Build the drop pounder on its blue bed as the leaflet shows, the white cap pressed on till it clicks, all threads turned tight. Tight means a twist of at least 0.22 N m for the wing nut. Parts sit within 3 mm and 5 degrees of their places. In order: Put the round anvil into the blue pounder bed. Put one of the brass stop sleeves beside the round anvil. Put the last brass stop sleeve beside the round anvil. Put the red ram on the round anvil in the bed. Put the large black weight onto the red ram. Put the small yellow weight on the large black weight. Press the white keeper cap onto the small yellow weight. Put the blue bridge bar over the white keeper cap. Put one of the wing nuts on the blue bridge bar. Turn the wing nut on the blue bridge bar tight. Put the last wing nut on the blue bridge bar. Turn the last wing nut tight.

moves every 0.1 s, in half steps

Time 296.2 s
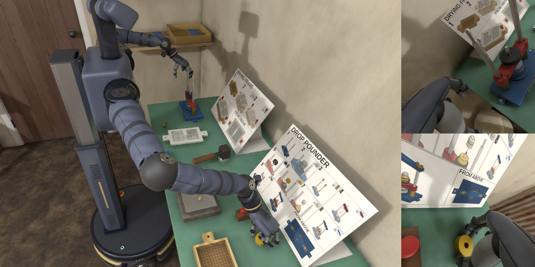C538 R563704369491598485586500448037t515516625i524567626m506568625r490540566l479539560e481615362 L480670618500600500401500516070t514496624i524411625m506411625r490460566l478461560e379608619

Rt500505499i499497499m500500499
Rt501512499i499493499m500498499r500501499l500500498
Rt501515498i499492498m500496498r500500497l501500497
Rm500494498
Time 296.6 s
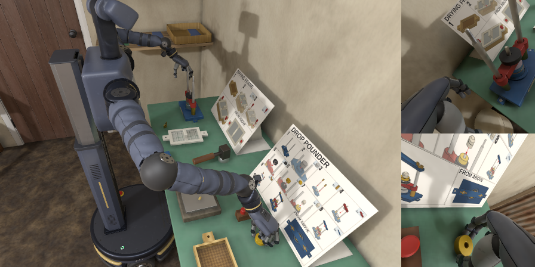C538 R562704369491598485586500448034t515518625i524566626m506567625r491540564l479539557e481615362 L480670618500600500401500516070t514496624i524411625m506411625r490460566l478461560e379608619

Ri499492498m500493498r500500497l501501497
Rr500500497
Rm499494498l500500498
R500496500r499500497l500500498
R500480500
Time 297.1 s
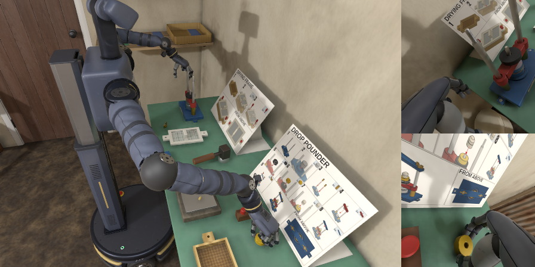C538 R562704369491598485586500448033t515518625i524566626m506566625r490540560l479539554e481615362 L480670618500600500401500516070t514496624i524411625m506411625r490460566l478461560e379608619

R500460504t501514497r500501497l500501498
R497436520500496500500
R496420537500492500500t501515497i499492498r500501498l500501498
R490424562500488500500t501516497i499491498m500493498r499501499
